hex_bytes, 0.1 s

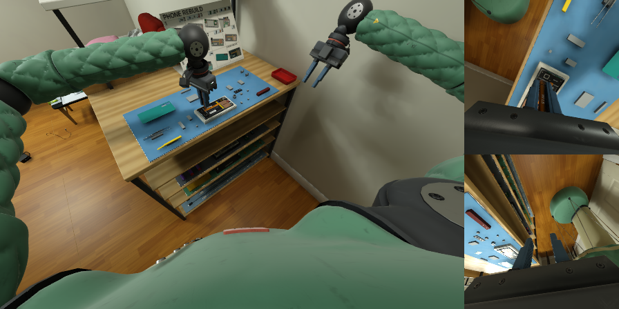R 306 349 574, -40 86 -31, 62 0 -79, 34. L -111 405 520, 1 100 0, -79 0 61, 12. Base. Camera 506, 0 83 55, 100 0 0

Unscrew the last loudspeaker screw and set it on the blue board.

805800800800800800AFE8118088298047FD814FF6800800800
